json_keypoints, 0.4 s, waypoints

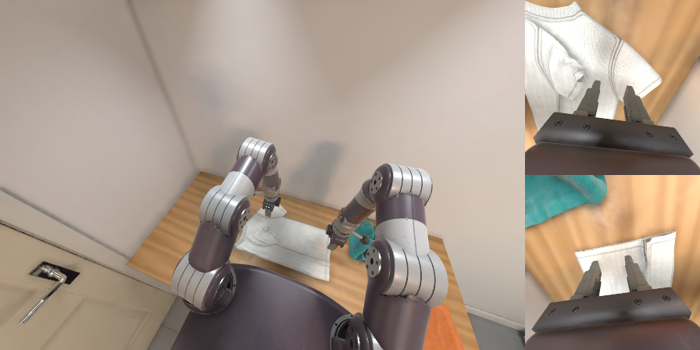R 406 -162 881, -1 0 -100, -100 0 1, 44. L 465 149 880, 0 1 -100, 100 1 0, 43. Base. Head 20 48. Camera 18 27 1665, 63 23 -74, 34 -94 0
{"right": {"points": [406.5, -161.7, 1000.6, 437.9, -162.0, 880.4, 373.9, -161.8, 880.7]}, "left": {"points": [465.6, 148.6, 1000.2, 496.7, 149.4, 880.1, 433.3, 149.1, 880.4]}, "base": [0.0, 0.0, 0.000], "head": [0.347, 0.837]}

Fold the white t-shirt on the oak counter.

{"right": {"points": [441.0, -159.2, 987.8, 466.6, -159.4, 867.6, 413.6, -159.2, 868.0]}, "left": {"points": [506.2, 153.1, 987.8, 532.0, 156.8, 867.6, 478.4, 150.6, 868.1]}, "base": [-0.1, 0.2, 0.000]}
